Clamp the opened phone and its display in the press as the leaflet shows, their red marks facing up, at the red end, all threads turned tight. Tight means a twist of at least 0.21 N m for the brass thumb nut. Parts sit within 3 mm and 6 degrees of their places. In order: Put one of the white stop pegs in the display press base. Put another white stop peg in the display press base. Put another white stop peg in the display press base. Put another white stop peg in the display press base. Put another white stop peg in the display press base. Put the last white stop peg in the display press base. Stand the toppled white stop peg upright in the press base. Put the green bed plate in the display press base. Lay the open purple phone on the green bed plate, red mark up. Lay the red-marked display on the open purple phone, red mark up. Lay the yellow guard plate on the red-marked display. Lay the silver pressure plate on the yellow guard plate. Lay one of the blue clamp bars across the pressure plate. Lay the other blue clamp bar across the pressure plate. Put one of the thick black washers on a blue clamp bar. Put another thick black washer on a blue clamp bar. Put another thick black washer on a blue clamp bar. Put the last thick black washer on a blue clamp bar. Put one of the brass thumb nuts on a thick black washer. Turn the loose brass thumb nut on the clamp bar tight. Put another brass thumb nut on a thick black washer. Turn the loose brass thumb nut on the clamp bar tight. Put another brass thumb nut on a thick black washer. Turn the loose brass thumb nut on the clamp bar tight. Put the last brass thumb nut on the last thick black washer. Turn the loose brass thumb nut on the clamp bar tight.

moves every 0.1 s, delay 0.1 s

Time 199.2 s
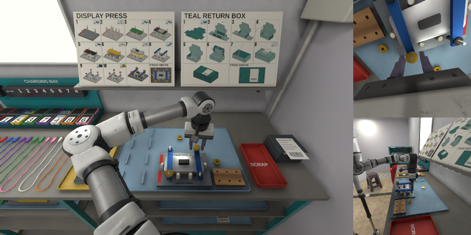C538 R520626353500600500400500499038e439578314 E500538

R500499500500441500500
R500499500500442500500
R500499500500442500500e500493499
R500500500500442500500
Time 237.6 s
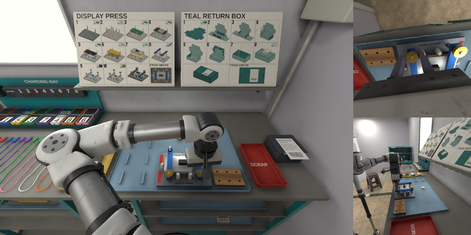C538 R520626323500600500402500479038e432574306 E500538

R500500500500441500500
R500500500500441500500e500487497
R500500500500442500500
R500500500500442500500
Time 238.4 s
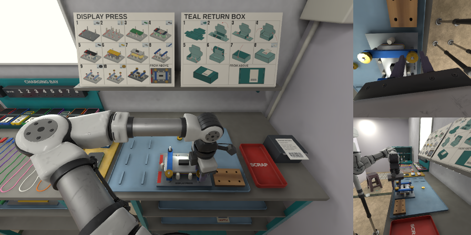C538 R520627323500600500531500405038e432560303 E500538

R500500500500441500500e502487496
R500500500500442500500e500502500
R500500500500442500500
R500500500500442500500e500501500
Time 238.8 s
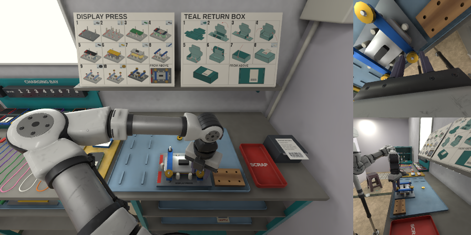C538 R520627323500600500591500459038e433555301 E500538

R500500500500442501500e500503502
R500500500500442500500e499502500
R500500500500442500500e499504501
R500500500500442500500e499499499
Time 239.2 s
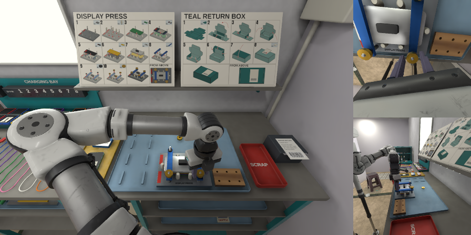C538 R520627323500600501591500540038e433556301 E500538

R500500500500442501500
R500500500500441501500e504486497
R501499500500445500480e500500500
R500500500500463500500
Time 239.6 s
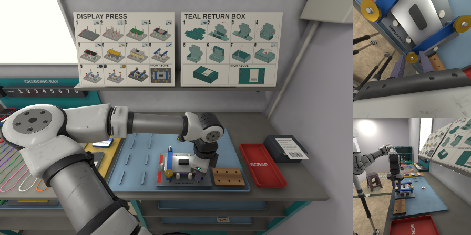C538 R520627323500600501532499595038e434552301 E500538

R499500500500483500500e499502500
R500500500500495500500
hold
hold
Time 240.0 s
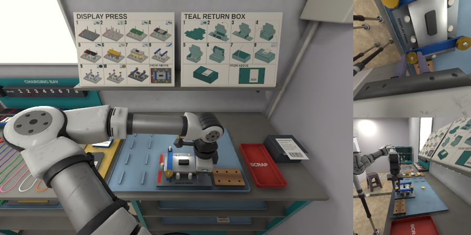C538 R520627323500600501507499600027e434554301 E500538

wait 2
R500500500500524500500
R501500500500547500500
R501500500500558500500
R500500500500559500500e495521505
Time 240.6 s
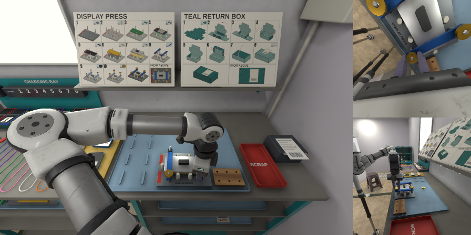C538 R520627323500600501538500592027e433556302 E500538

R500500499500559500500
R500500499500559500500
R500500499500559500500
R500500499500559500500
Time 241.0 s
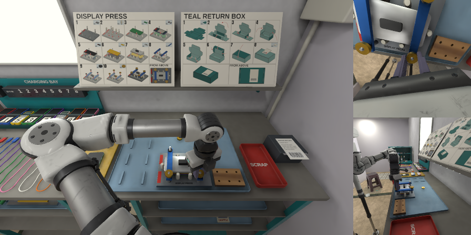C538 R520627323500600501594500533027e432564304 E500538

R500500499500559500500
R499500499500559500500e499519503
R499500499500559500500
R499500499500559500500
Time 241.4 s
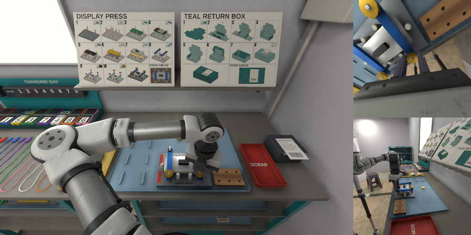C538 R520627323500600501587501451027e432571305 E500538

R499500499500559500500
R499500500500559500500
R499500500500559500500
R498500500500559500500
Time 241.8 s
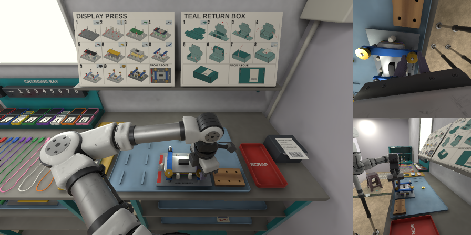C538 R520627323500600501522501402027e432577306 E500538

R498500500500559501500
R498500500500558501500e499495499
R499500501500558501500
R499500501500559501500
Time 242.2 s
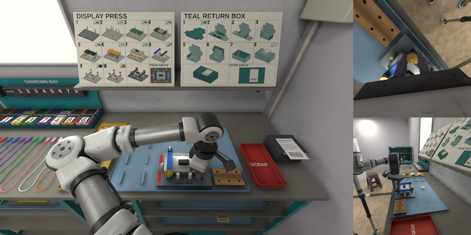C538 R520627323501600501442501419027e432580307 E500538

R499500501500559500500
R499500501500559500500e499497499
R499500501501559500500e498488497
R499500501501559500500
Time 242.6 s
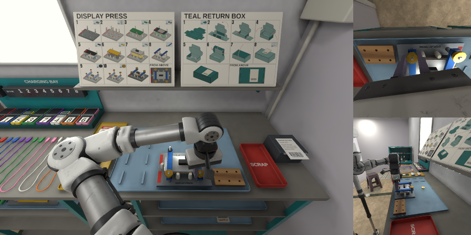C538 R520627323500600500401500490027e432581307 E500538

R499500502501559500500
R500500501501555500511
R500500501501537500500
R500500501500517500500
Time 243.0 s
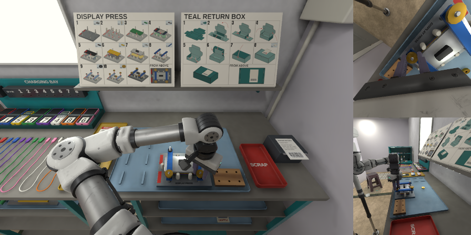C538 R520627323500600500425500566027e432582307 E500538

R500500501500503500500
R500500501500494500500
R500500500501474500500
R500500500500453500500
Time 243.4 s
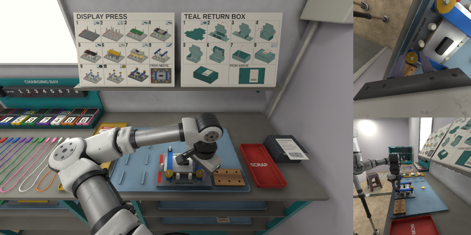C538 R520627323500600500433500574038e432583307 E500538

R500500500500442500500
R500500500500440500500
R500500499500440500500
R500500500500440500500
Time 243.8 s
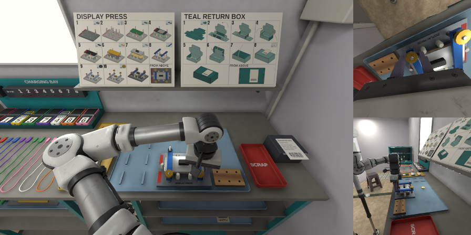C538 R520627323500600501400500509038e432578307 E500538

R500500500500440500500
R500500500500440500500e498489497
R500500500500440499500
R500500500500441499500
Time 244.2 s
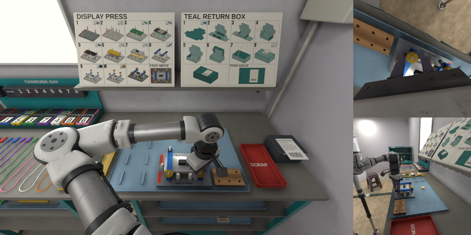C538 R520627323500600501428500431038e432572306 E500538

R500499500500441500500
R500500500500440500500
R500500500500440500500
R500500499500440500500
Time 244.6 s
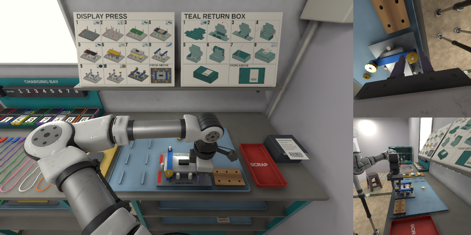C538 R520627323500600501505501400038e432565304 E500538

R500500500500440500500e501485496
R500500500500440500500
R500500500500440500500
R500500500500444500480e500497499
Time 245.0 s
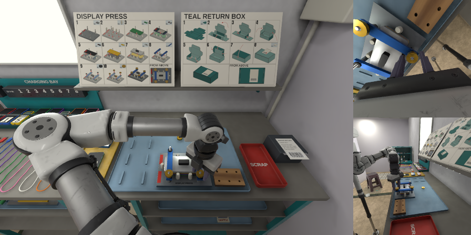C538 R520627323500600501579501438038e433558302 E500538

R500500500500462500500e497510502
R500500500500483499500
R500500500500495500500
hold
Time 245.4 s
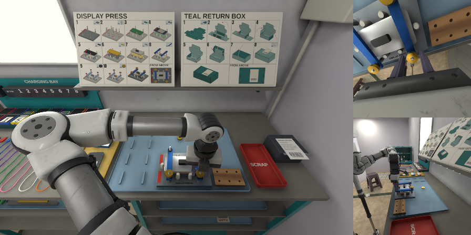C538 R520627323500600501599500490038e433558302 E500538

hold
hold
hold
R500500500500523500500
R500500500500546500500
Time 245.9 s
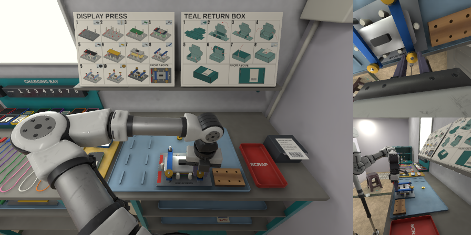C538 R520627323500600501600500491027e433558302 E500538

R500500500500557500500
R500500500500558500500
R500500500500558500500
R500500500500558500500
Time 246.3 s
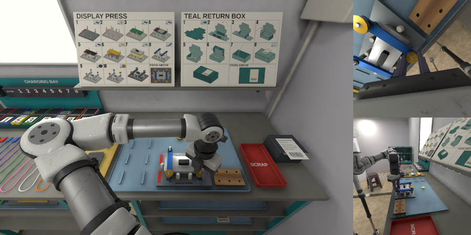C538 R520627323500600501568500427027e432564304 E500538

R500500500500558500500
R500500500500558500500
R500500500500558500500
R500500500500558500500
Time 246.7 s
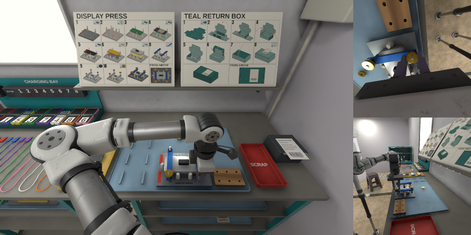C538 R520627323500600501492501400027e432571305 E500538

R500500500500558500500
R500500500500556500500
R500500500500542500500
R500500500500528500500
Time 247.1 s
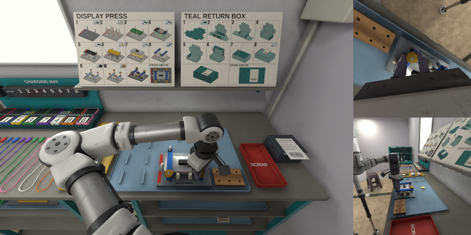C538 R520627323500600501422500438027e432576306 E500538

R500500500500520500500
R500500500500518500500
R500500500500518500500
R500500500500518500500
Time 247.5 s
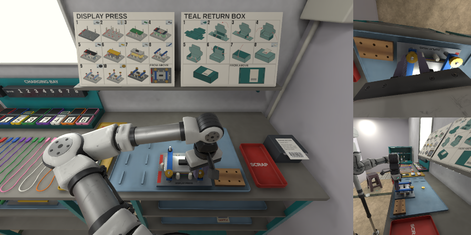C538 R520627323500600501405500468027e432578307 E500538

R500500500500518500500
R500500500500518500500
R499500500500518500500
R499500500500517500500
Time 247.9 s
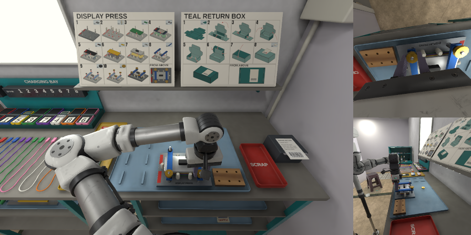C538 R520627323500600501400500493027e432580307 E500538

R499500500500517500500
R500500500500518500500
R500500500500518500500
R500500500500517500500e499495499
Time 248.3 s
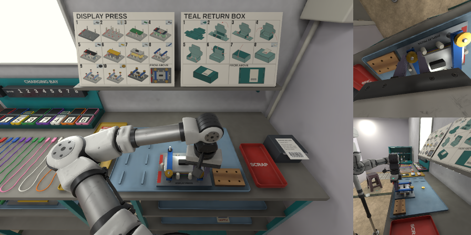C538 R520627323500600501402500519027e432582307 E500538

R499500500500514500500e497491497
R500500500500495500500e501504501
Re502507502
hold
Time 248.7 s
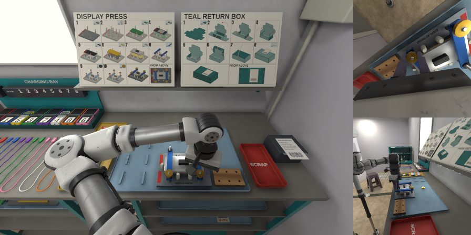C538 R520627323500600501405500531027e432581307 E500538

hold
hold
R500500500500504500500
R500500500500510500500
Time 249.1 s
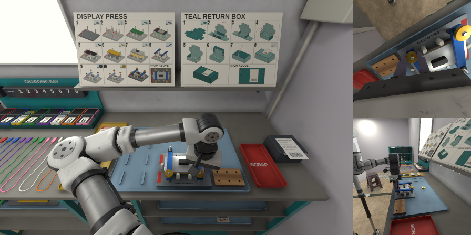C538 R520627323500600501404500527027e432582307 E500538

R500500500500514500500e500493499
R500500500500514500500e498485497
R500500500500509500500
hold
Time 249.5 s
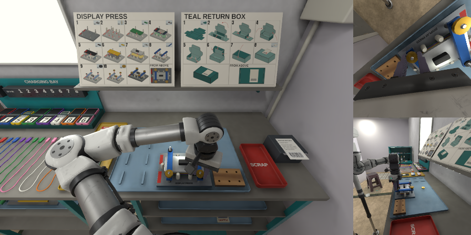C538 R520627323500600501409500541027e432579307 E500538

hold
R500500500500502500511
hold
hold
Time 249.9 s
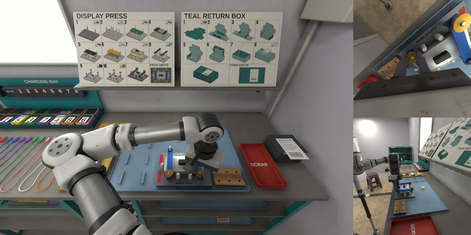C538 R520627323500600501410500544027e432578307 E500538

R500500500500501500500
hold
hold
R500499500
R500492500
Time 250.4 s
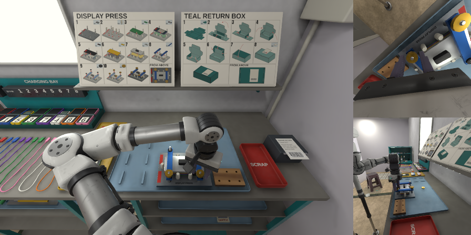C538 R520627323500600501410500544038e432578307 E500538

R500484501
R499480504500498500500
R498482507500495500500
R496489512499483499500
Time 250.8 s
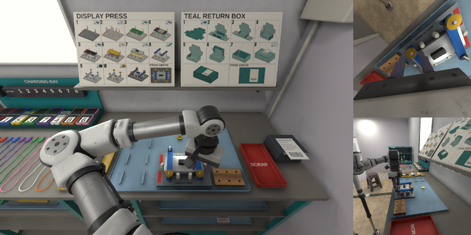C538 R520620324500600501410500543038e432575307 E500538

R495495516499470499504
R493499522499460498500
R491500528499455498500
R490500531499453498500
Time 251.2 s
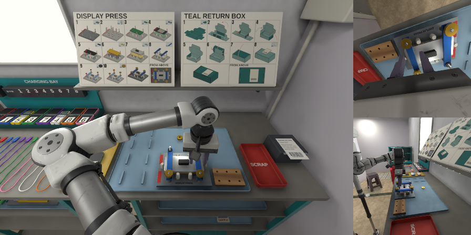C538 R517618332502600500400502499040e431572305 E500538

R491500531498453498500
R491500531499453497500
R491500532499453498500
R490500531499453498500
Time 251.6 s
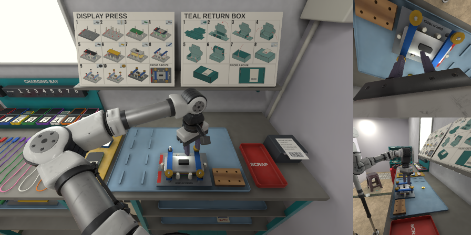C538 R513619344506600501423505436042e430569303 E500538

R491499531499453498500
R490500531499453498500
R491500532499453498500
R490500532499453498500
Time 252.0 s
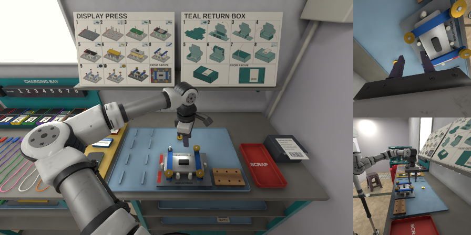C538 R509619358508600503480504402042e431565303 E500538

R490499531499453498500
R491501527499453498500
R493502524499456498500
R494505522499465498500
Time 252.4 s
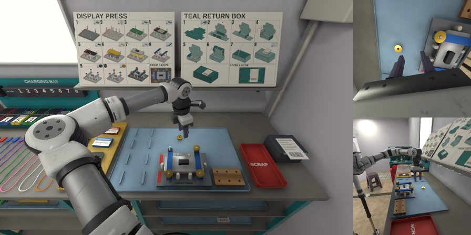C538 R505619370508600506546502411042e434562305 E500538

R495510521500476499500
R496521520500488499500
R498528519
R499526514
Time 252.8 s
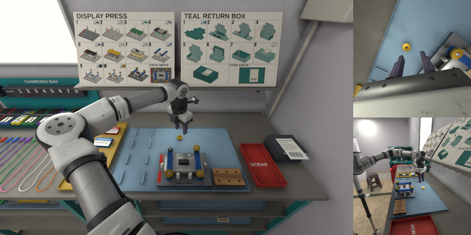C538 R503625378508599508570500429042e436563308 E500538

R500518508
R500508503
hold
hold
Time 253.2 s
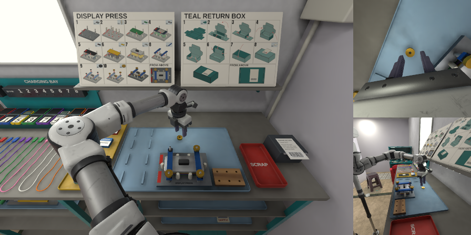C538 R503631381508599508570500428042e437567310 E500538

R500500500
R500501501
R500505502
R500510503501500500500
R500516504501500499500
R499519504501499499500
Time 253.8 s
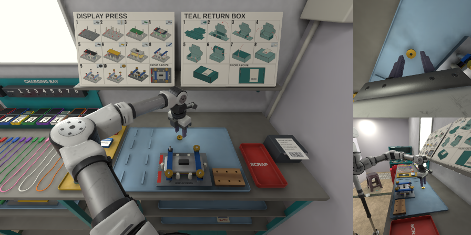C538 R503634382507599509570501428042e438568311 E500538

R498518502
R499515500
R500512500
R500509500500500500476
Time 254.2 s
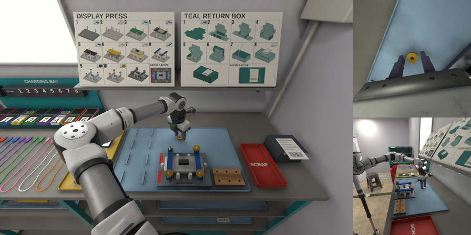C538 R502641383508599509570501429042e437572311 E500538

R500505500
hold
hold
hold
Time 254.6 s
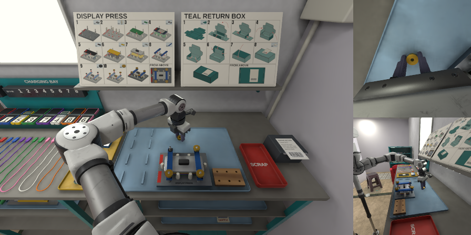C538 R502643383508599509570501429028e437573312 E500538

hold
R500499500
R500493500
R500483499
R500469494
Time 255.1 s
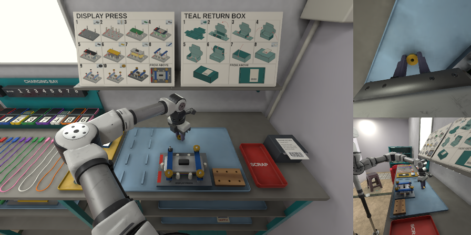C538 R502641383508599509570501429027e437573311 E500538

R500458488
R499457484
R497464483500498500500
R496476485499489500500
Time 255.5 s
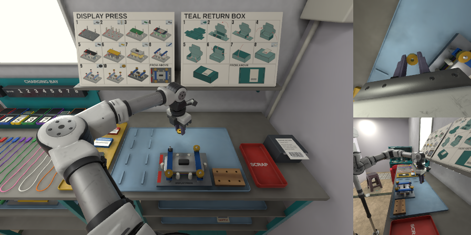C538 R502625378508599510571501429027e435565308 E500538

R495487487499477500500
R494494486500465500500
R492497483500457500500
R490499480500454500500e492495488
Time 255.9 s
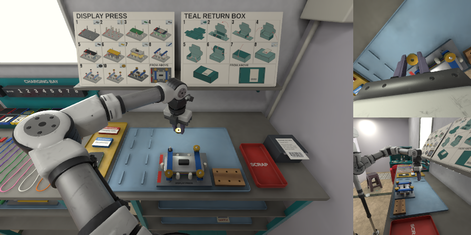C538 R500619372504599512592501460027e433557302 E500538

R489500479499454500500e490502489
R489500479499454500500e493497489
R490500478500453500500e493501491
R490500477500453500500e493501491
